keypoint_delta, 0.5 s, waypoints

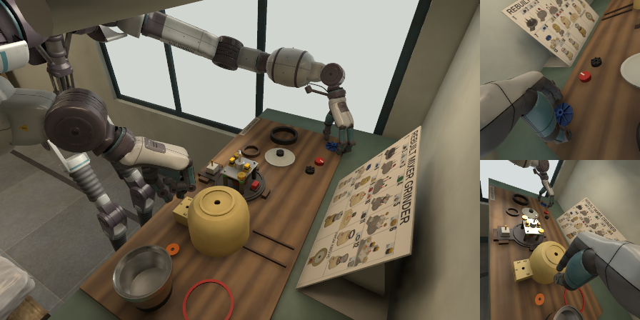R -156 432 427, -1 100 0, 96 1 27, 0, tips 21 45 153, 24 72 155, 9 54 93. L 356 596 855, -1 100 0, -35 -1 94, 75, tips 21 -10 154, 34 -106 155, 9 -106 155. Base. Camera 629, -1 62 78, 100 2 0

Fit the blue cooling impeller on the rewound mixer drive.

R499501500497500499505500502t500500500i500500500m500500500 L500501500506499487494499514t500494500i500508500m500509500 B500499500
